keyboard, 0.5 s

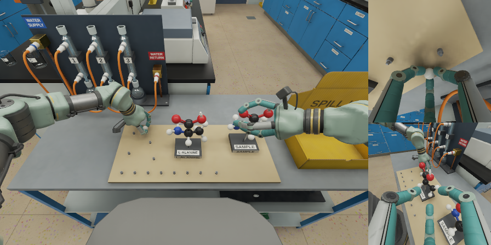R 168 371 338, -78 45 43, 61 38 70, 41, tips 0 -28 146, 25 14 147, -24 14 146. L -180 603 507, 20 96 21, -96 15 25, 18, tips 0 17 146, 15 -9 146, -14 -8 146. Base. Head 0 48. Camera 1392, 0 75 67, 100 0 0

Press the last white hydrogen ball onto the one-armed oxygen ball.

L> r14 s2 x15 thumb 0 -1 -1 index -2 1 -2 middle 2 1 -1
